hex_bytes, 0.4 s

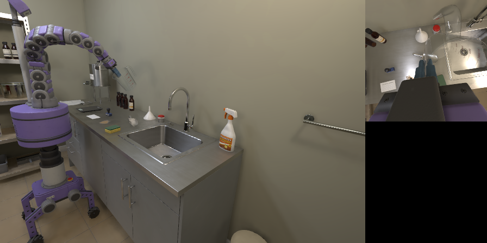R -487 107 1388, 47 78 41, 72 -7 -69, 7. Base. Camera 515, 2 31 95, 100 -6 0

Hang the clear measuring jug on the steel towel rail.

800800800800800800FFF8084F4800
